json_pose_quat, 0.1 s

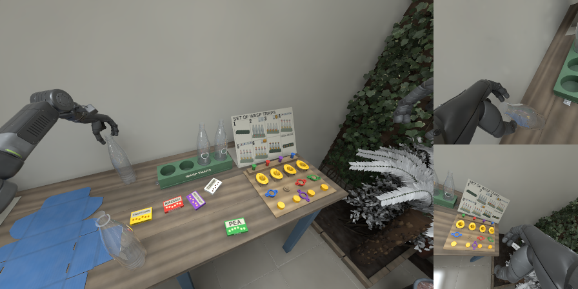R 378 -439 482, 0 0 -100, 100 -8 0, 52, tips 15 13 124, 24 80 125, 7 80 125, -10 40 66, -21 39 59. L 634 471 278, -1 0 -100, -99 15 1, 51, tips 15 -14 124, 24 -80 125, 6 -79 125, -10 -40 66, -22 -38 59. Base. Head 0 36. Camera 82 0 645, 81 0 -59, 0 -100 0
{"right": {"position": [0.378, -0.439, 0.482], "rotation": [0.000, -0.736, -0.677, 0.000], "gripper": 0.052, "thumb": [0.015, 0.013, 0.124], "index": [0.024, 0.080, 0.125], "middle": [0.007, 0.080, 0.125], "ring": [-0.010, 0.040, 0.066], "little": [-0.021, 0.039, 0.059]}, "left": {"position": [0.634, 0.471, 0.278], "rotation": [0.003, 0.652, -0.759, -0.002], "gripper": 0.051, "thumb": [0.015, -0.014, 0.124], "index": [0.024, -0.080, 0.125], "middle": [0.006, -0.079, 0.125], "ring": [-0.010, -0.040, 0.066], "little": [-0.022, -0.038, 0.059]}, "base": [0.000, 0.000, 0.000], "head": [0.002, 0.627]}

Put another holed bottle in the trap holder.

{"right": {"position": [0.378, -0.440, 0.482]}, "left": {"position": [0.634, 0.470, 0.267], "little": [-0.021, -0.038, 0.059]}, "head": [0.004, 0.629]}
